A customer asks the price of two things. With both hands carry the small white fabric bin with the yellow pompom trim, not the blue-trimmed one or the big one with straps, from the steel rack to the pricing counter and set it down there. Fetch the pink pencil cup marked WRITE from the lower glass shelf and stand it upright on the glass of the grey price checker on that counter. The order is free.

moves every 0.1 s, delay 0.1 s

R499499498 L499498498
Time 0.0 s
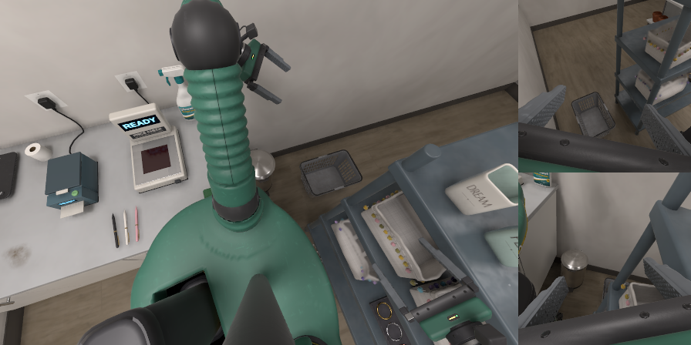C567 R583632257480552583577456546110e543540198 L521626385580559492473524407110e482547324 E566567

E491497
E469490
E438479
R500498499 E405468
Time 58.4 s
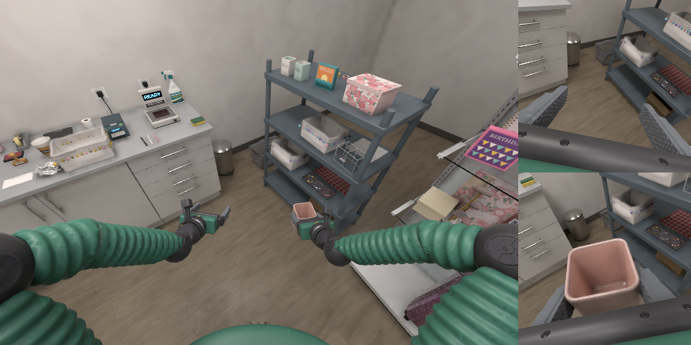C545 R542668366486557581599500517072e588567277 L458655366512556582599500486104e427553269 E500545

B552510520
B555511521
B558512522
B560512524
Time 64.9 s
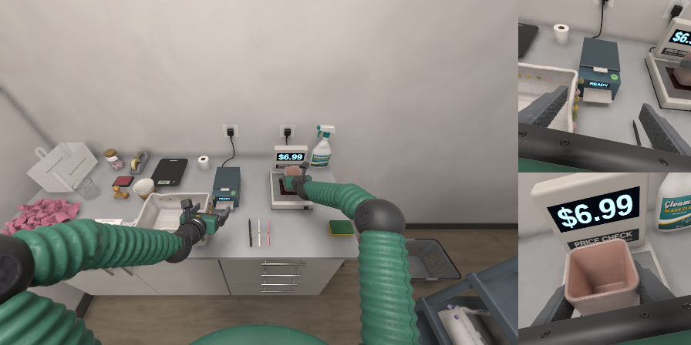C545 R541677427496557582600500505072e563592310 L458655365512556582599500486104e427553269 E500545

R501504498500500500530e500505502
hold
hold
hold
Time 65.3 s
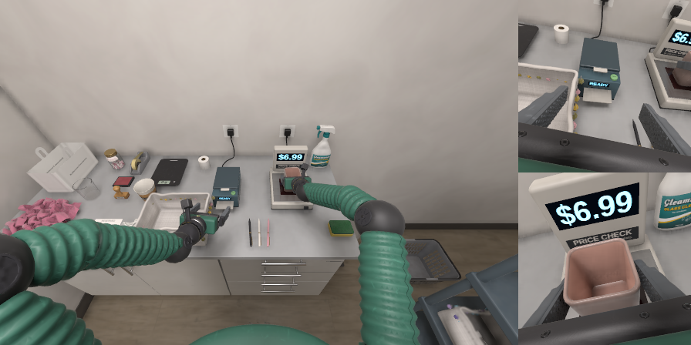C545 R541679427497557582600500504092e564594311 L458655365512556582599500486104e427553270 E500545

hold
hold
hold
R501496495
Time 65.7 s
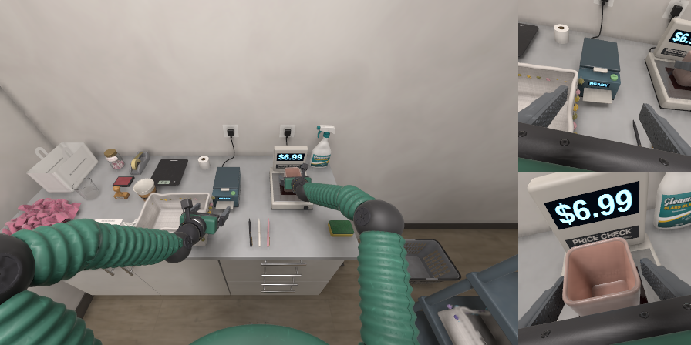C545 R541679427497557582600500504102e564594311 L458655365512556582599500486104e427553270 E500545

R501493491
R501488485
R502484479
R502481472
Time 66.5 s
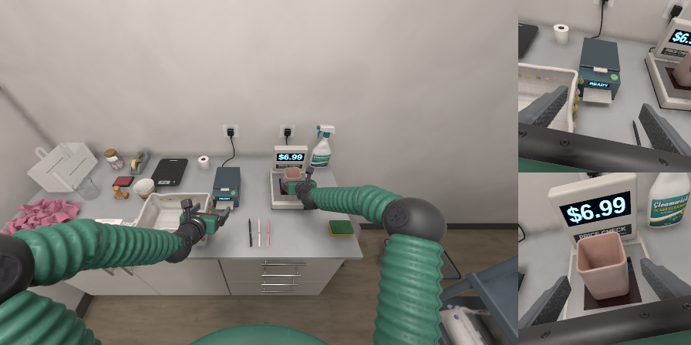C545 R542669411496557582600500505102e572579301 L458655365512556582599500486104e427553270 E500545

R501487451500496500500
R501488449500496501500
R501489448499496501500e511477469
R500490448499496500500
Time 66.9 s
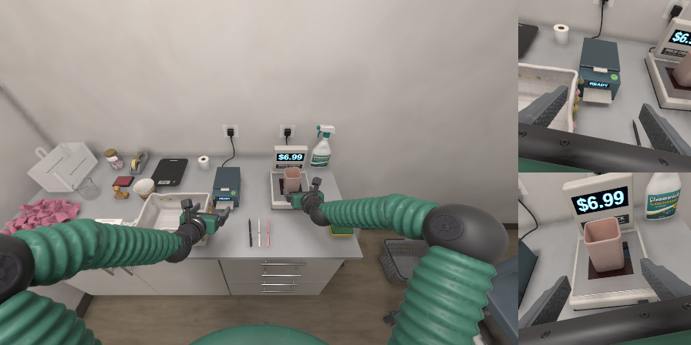C545 R542663391492557582600500510102e579569289 L458655365512556582599500486104e427553270 E500545

R500490449500496500500
R500491455500497500500
R500492463499497500500
R500494474
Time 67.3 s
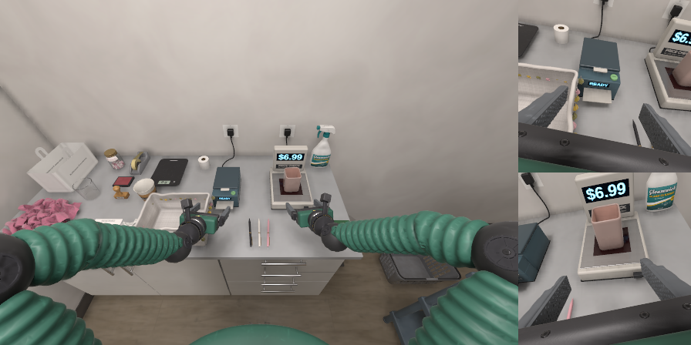C545 R542660371488557581599500514102e582560276 L458655365512556582599500486104e427553270 E500545

R500496484500498500500
R500498492
hold
hold
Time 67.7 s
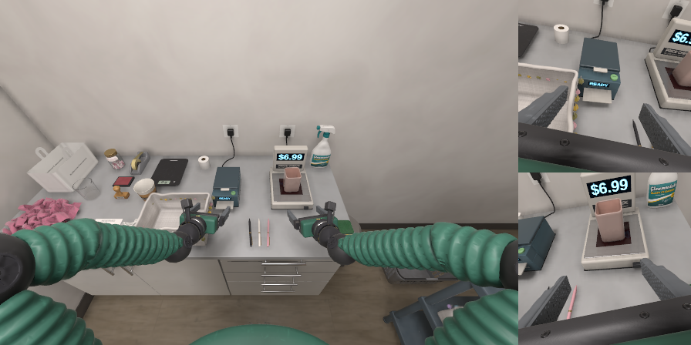C545 R542658363486557581599500517102e582557271 L458655365512556582599500486104e427553271 E500545

hold
hold
hold
hold
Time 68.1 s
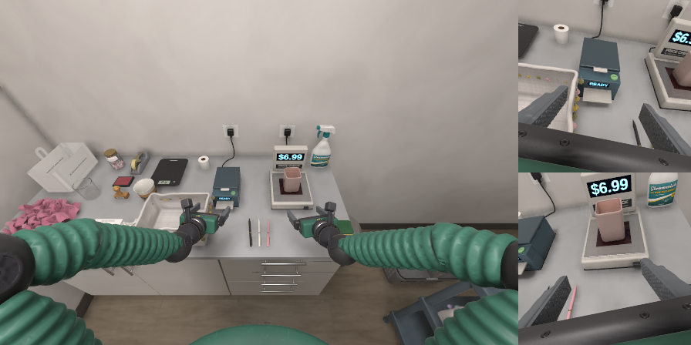C545 R542658363486557581599500517102e582558271 L458655365512556582599500486104e427553270 E500545

hold
hold
hold
hold
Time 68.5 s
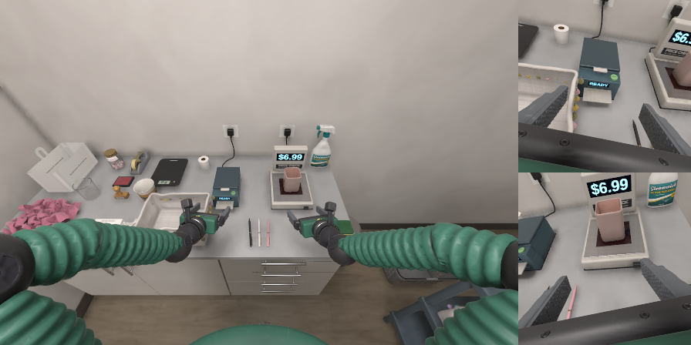C545 R542658363486557581599500517102e582558271 L458655365512556582599500486104e427553270 E500545

done
